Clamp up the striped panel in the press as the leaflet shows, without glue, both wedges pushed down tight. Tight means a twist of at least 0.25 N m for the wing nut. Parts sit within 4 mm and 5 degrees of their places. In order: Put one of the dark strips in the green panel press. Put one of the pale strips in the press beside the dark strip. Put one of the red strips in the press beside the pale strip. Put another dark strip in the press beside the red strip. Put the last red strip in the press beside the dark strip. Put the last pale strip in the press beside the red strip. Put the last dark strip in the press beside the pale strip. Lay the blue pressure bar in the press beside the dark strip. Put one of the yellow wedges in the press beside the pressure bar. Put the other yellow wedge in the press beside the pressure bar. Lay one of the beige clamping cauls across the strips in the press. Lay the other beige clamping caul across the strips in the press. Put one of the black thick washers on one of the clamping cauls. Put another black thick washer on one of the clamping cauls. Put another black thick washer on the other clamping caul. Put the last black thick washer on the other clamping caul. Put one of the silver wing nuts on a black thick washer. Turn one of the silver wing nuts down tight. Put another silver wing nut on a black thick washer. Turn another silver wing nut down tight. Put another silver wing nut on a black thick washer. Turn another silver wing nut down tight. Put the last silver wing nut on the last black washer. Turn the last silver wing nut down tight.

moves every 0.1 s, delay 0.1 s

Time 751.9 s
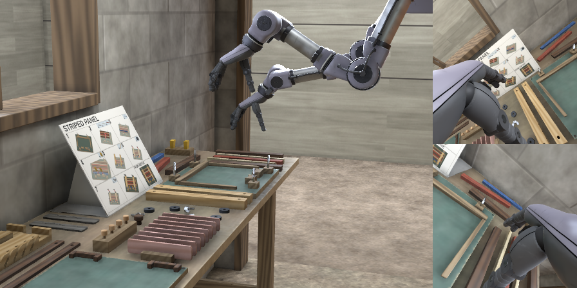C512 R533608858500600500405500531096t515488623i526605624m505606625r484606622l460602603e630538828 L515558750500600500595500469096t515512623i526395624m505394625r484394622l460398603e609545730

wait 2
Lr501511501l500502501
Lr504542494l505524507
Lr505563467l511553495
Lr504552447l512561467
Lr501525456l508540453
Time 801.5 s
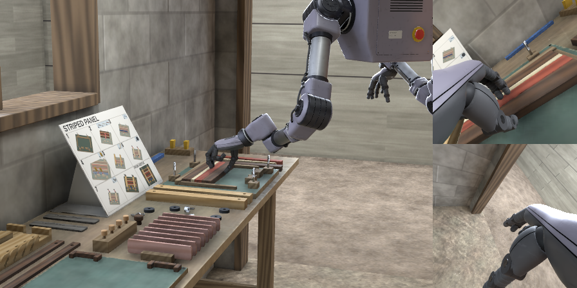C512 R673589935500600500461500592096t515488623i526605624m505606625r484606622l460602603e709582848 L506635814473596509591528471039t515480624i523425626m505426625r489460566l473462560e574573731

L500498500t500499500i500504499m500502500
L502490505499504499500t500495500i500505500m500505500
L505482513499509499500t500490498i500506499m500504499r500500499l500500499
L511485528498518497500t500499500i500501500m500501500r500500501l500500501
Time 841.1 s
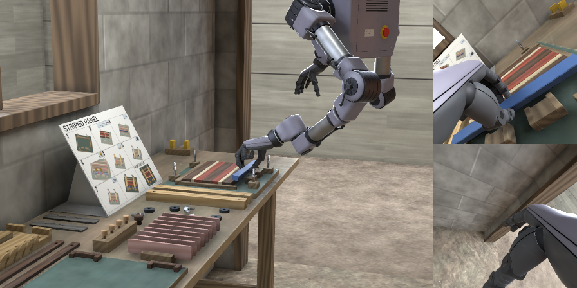C512 R604589975500600500433500574096t515488623i526605624m505606625r484606622l460602603e667582905 L530634806468594506589533469016t515468624i522437625m505437625r488457556l472460551e611555741

L502506503502500504500
L502503504502501505500t505467485m500519491
L503504502502501507500
L503504500503500509500
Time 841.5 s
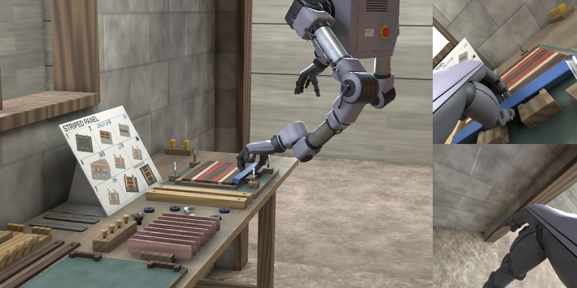C512 R604589975500600500433500574096t515488623i526605624m505606625r484606622l460602603e667582905 L530636807460591508586540470016t515468624i522437625m505438625r488457556l472460551e609557741

L502503500503501507500
hold
hold
hold
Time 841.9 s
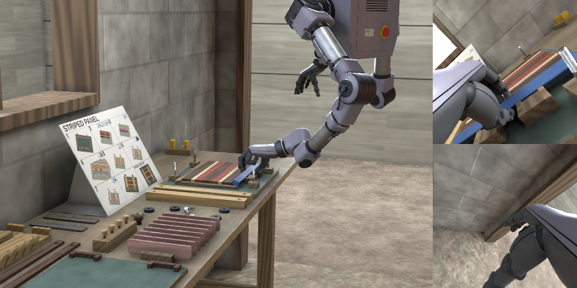C512 R604589974500600500433500574096t515488623i526605624m505606625r484606622l460602603e667582905 L531637807453588512583548471016t515468624i522437625m505438625r488457556l472460551e607557741

Lt502482494i499509497m500510496
Lt501500500i500501500m500501500
Lt500501500i500499500m500499500
hold
Lt500500499i500499500m500499500
Li500499500m500499500
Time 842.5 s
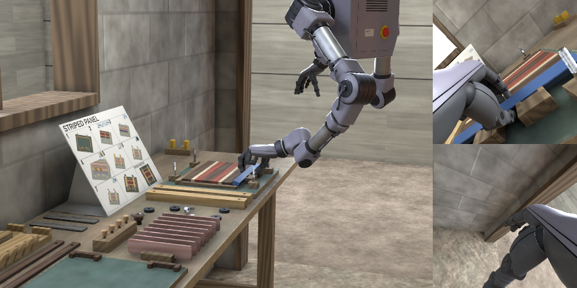C512 R604589975500600500433500574096t515488623i526605624m505606625r484606622l460602603e667582905 L531637807453588512583548471020t515471624i522436625m505436625r488457556l472460551e607557741

Lt500504500i500495500m500495500
Lt500506500i501494500m500494500r500502505l500501504
Lt500505501m500496500r500501505
Li500499500m500498500r500501505l500501504
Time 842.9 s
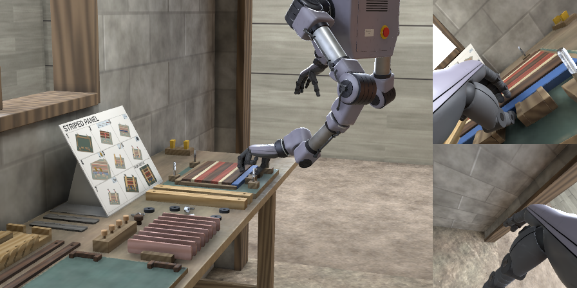C512 R604589975500600500433500574096t515488623i526605624m505606625r484606622l460602603e667582905 L531637807453588512583548471027t515474624i522432625m505432625r488458557l472460551e607557741

Lr500501506l500501505
L500499500
L499498501r500501504l500501504
L496499501
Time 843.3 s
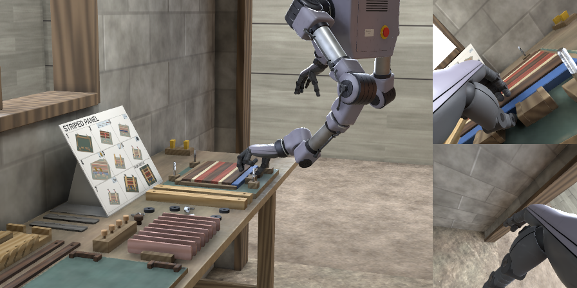C512 R604589975500600500433500574096t515488623i526605624m505606625r484606622l460602603e667582905 L531637807453588511583548471031t515477625i522431625m505430625r489460564l473462558e607557741

L494500502i500499500
L494500502
L495500502
hold
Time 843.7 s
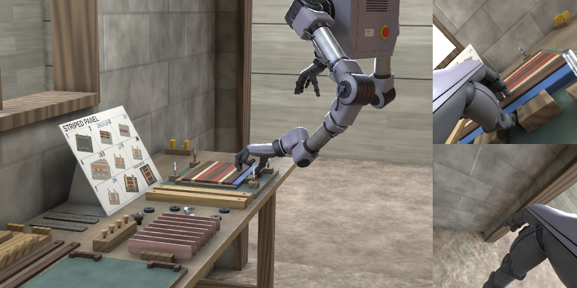C512 R604589975500600500433500574096t515488623i526605624m505606625r484606622l460602603e667582905 L529637808453588512583548471032t515477625i523430625m505430625r489460566l473462560e606558741

L500498500t500499500
L505495498t501498499
L506494498t501497499
Lt500499500
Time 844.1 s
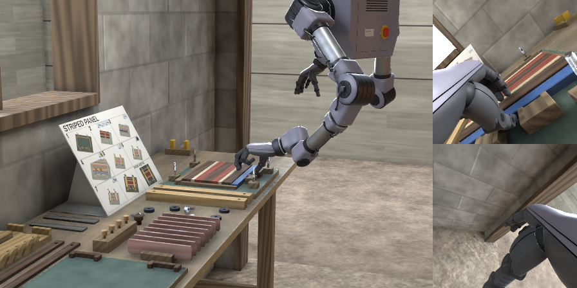C512 R604589975500600500433500574096t515488623i526605624m505606625r484606622l460602603e667582905 L529636808453588511583548471032t515477625i523430625m505430625r489460566l473462560e607557741

hold
L500500500
hold
hold
hold
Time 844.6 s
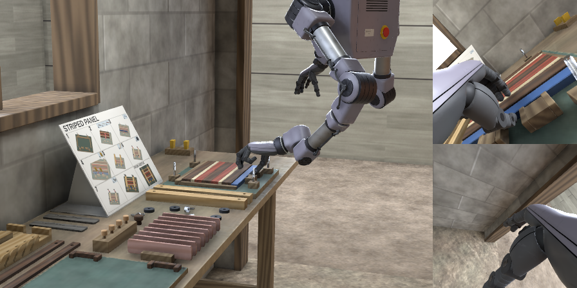C512 R604589975500600500433500574096t515488623i526605624m505606625r484606622l460602603e667582905 L530635807453588511583548471031t515476625i523430625m505430625r489460566l473462560e607556740

L501501499
hold
hold
hold
L499487501500499500500t500498500i500503500m500503500
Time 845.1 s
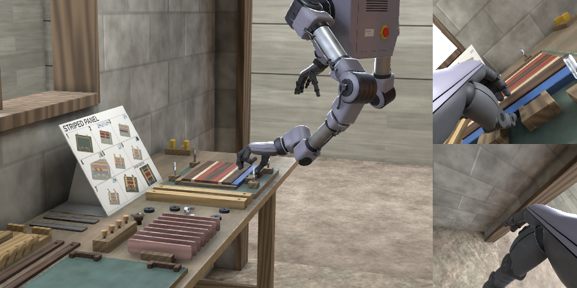C512 R604589975500600500433500574096t515488623i526605624m505606625r484606622l460602603e667582905 L530635807453588511583548471031t515476625i523430625m505430625r489460566l473462560e608556740

L499475501t501492498m500503499l500500499
L500471501t500498500i500501500m500501500l500501500
L500474500t500496500i500501500m500502500l500501500
L500483500t500502501m500500501l500500501
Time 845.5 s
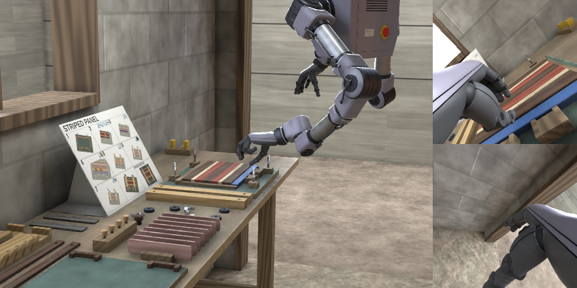C512 R604589975500600500433500574096t515488623i526605624m505606625r484606622l460602603e667582905 L530625807454588511583548471025t515472624i522432625m505432625r489460566l473463559e610553738

L500494500500500500500
Lt500502500
hold
B500500498
B502502489
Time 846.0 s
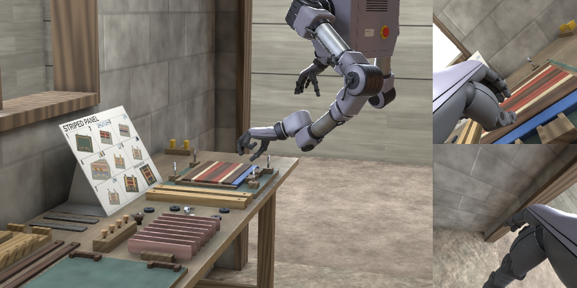C512 R604589975500600500433500574096t515488623i526605624m505606625r484606622l460602603e667582905 L530622807454588511583547471025t515473624i522433625m505433626r489460566l473463560e611550737

B507505472
B511507457
B514508449
B513507454
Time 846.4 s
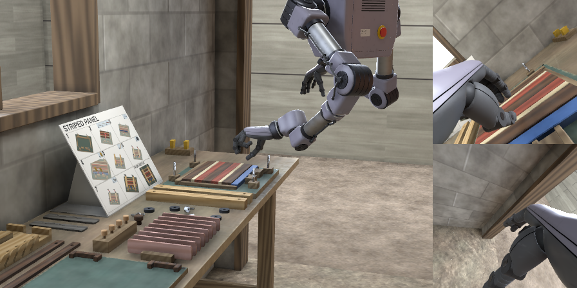C512 R612589976500600500439500579096t515488623i526605624m505606625r484606622l460602603e670582902 L526623815455588515581548465026t515474624i522433625m505433626r489460566l473463560e601550739

B509505466
B503502486
hold
hold
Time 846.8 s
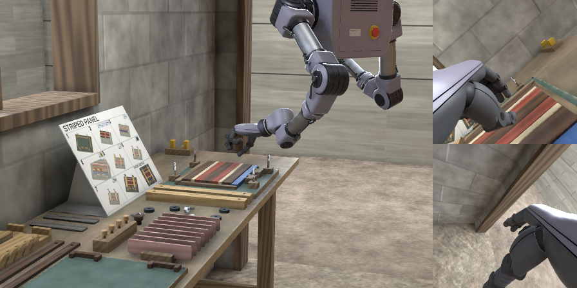C512 R623589978500600500447500585096t515488623i526605624m505606625r484606622l460602603e673582898 L520622827456588519577547457026t515473624i522433625m505433626r489460566l473463560e588550743

hold
hold
hold
L491499513499499498500
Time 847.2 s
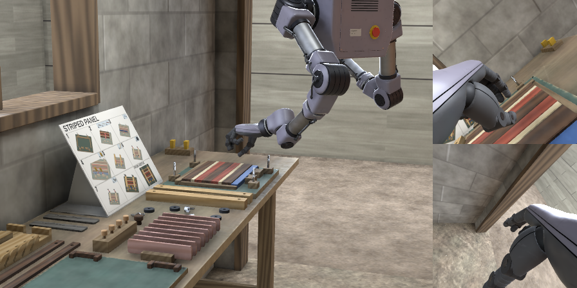C512 R623589978500600500447500585096t515488623i526605624m505606625r484606622l460602603e673582898 L521623826456588519577547457026t515473624i522433625m505433626r489460566l473463560e588550743

L481498527499498496500
L473497540498497495500
L469496545497497494500
L467496549498497494500
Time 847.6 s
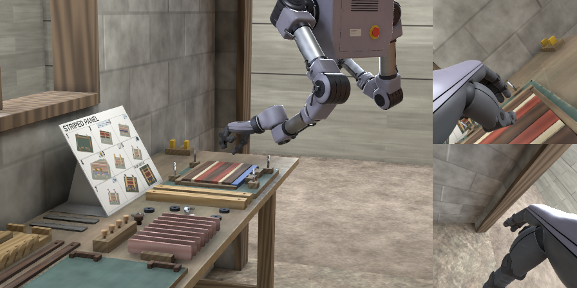C512 R623589978500600500447500585096t515488623i526605624m505606625r484606622l460602603e673582898 L513622836460590516580543459026t515474624i522433625m505433626r489460566l473463560e591561753

L466496550498496494500
L465496552497496493500
L466496552496497493500
L465497551497497493500
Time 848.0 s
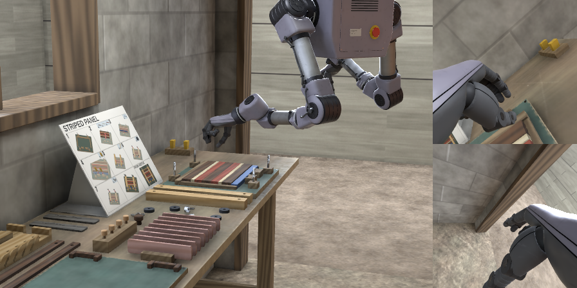C512 R623589978500600500447500585096t515488623i526605624m505606625r484606622l460602603e673582898 L499621858469594512586533462026t515474624i522433625m505433626r489460566l473463560e587580781

L465498550497496493500
L465499549497496493500
L465499551498496493500
L466500550498497493500
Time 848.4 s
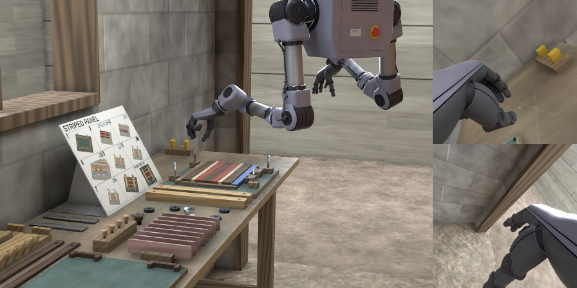C512 R623589978500600500447500585096t515488623i526605624m505606625r484606622l460602603e673582898 L484621880480598506591521465026t515474624i522433625m505433626r489460566l473463560e569588807

L466501549498497493500
L466502549498496493500
L466502548499496494500
L469501543499497495500
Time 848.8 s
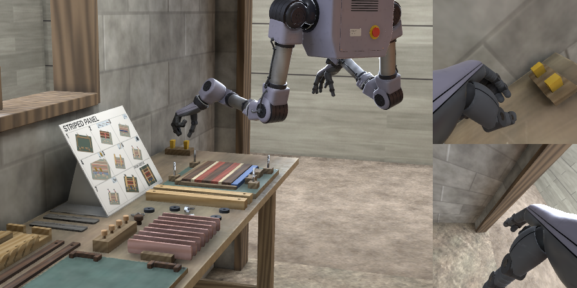C512 R623589978500600500447500585096t515488623i526605624m505606625r484606622l460602603e673582898 L470621902491600502595509469026t515474624i522433625m505433626r489460566l473463560e550585832

L473501537499498495500
L479501531499498496500
L484501523500498497500
L492502512
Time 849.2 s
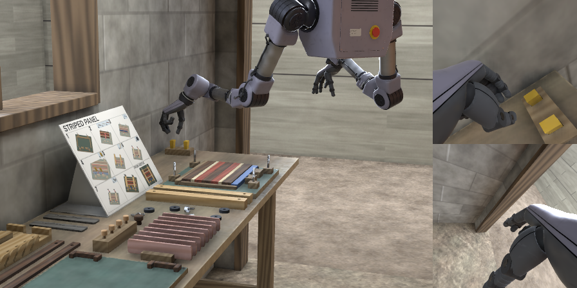C512 R623589978500600500447500585096t515488623i526605624m505606625r484606622l460602603e673582898 L458622919499600500596501473026t515474624i522433625m505433626r489460566l473463560e536574851

L498501503
hold
hold
L502508507
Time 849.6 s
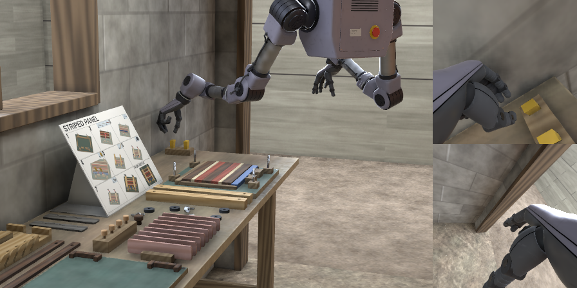C512 R623589978500600500447500585096t515488623i526605624m505606625r484606622l460602603e673582898 L456622922500600500597500474026t515474624i522433625m505433626r489460566l473463560e533571854

L504515513500499500500
L505520515
L504523513500499500500
L502520506
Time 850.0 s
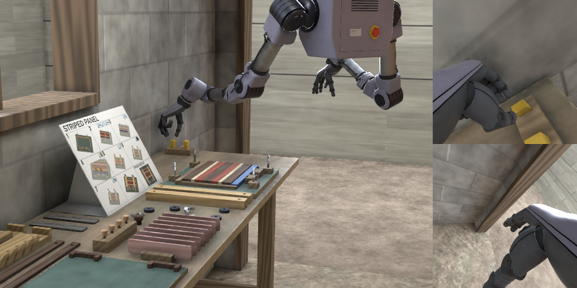C512 R623589978500600500447500585096t515488623i526605624m505606625r484606622l460602603e673582898 L457628927500600500597500475026t515474624i522433625m505433626r489460566l473463560e533568858

L501515502
L500509500
hold
hold
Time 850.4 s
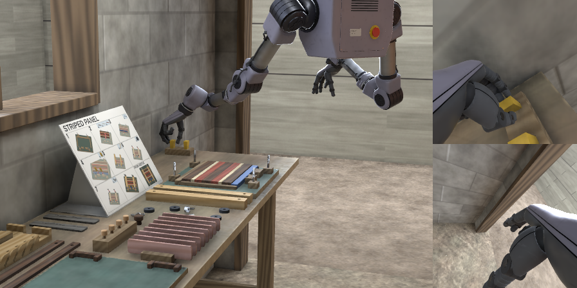C512 R623589978500600500447500585096t515488623i526605624m505606625r484606622l460602603e673582898 L458635928500600500597500475026t515474624i522433625m505433626r489460566l473463560e532565862

hold
Lt500498500i500501500m500503500
Lt500495500i500504500m500506500
Lt500495500i500504500
Lt500495500i500505500m500506500
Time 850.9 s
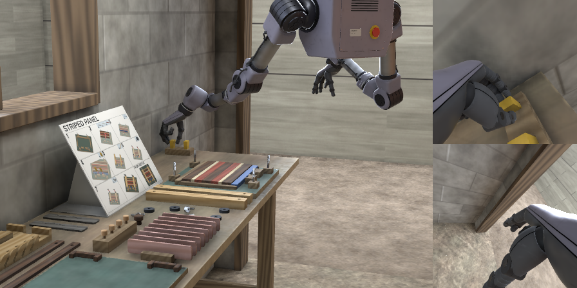C512 R623589978500600500447500585096t515488623i526605624m505606625r484606622l460602603e673582898 L458635928500600500597500475022t515472624i522434625m505435626r489460566l473463560e532565861

Lt500496500i500505500m500506500
Lt500496500i500505500m500506500
Lt500501500i500505500m500501499
Lt500498500i500501500m500503499
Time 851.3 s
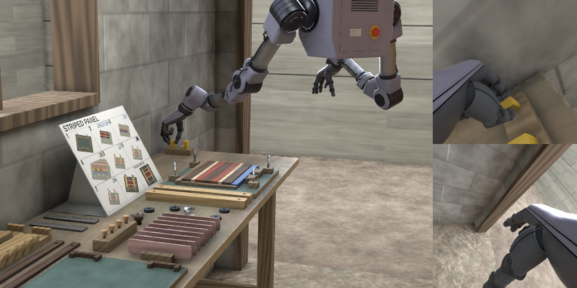C512 R623589978500600500447500585096t515488623i526605624m505606625r484606622l460602603e673582898 L458635928500600500597500475013t515468625i522439625m505441627r489460566l473463560e532565861

Lt501485495i500506498m500509496r500500499l500500498
Lt503470488i499511495m500514493r500500497l500500497
L500498500t505462482i499517493m500519490
L500486500t505464483i499517493r500500497l500500497
